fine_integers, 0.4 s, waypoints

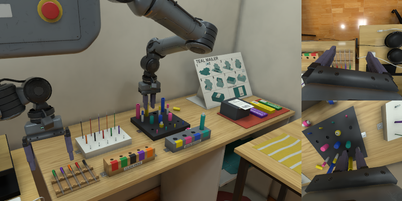R 329 -470 116, 0 0 -100, 2 100 0, 26. L -11 -12 170, -23 -6 -97, 4 100 -7, 94. Base. Camera -661 -22 624, 83 -38 -40, -41 -91 2
32916,-47013,11646,294,31413,-25,2563,-1117,-1248,17018,-718,-29040,930,9400,0,0,0

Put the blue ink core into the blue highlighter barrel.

35232,-44680,10833,-2434,31312,24,2563,-1132,-1270,17010,-719,-29027,942,9400,-5,0,5
